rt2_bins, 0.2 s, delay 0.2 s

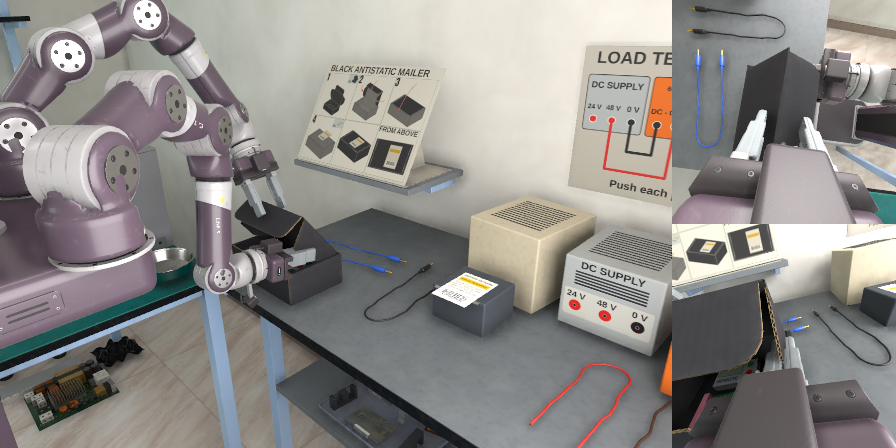R 503 -55 101, 99 -4 -14, -5 -100 -2, 6. L 491 51 188, 3 -50 -86, -100 2 -5, 48. Base. Camera -114 -851 579, 61 69 -38, 74 -68 -5

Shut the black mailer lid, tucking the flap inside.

0 128 128 128 128 128 128 255 132 128 123 128 128 128 124 128 128 128
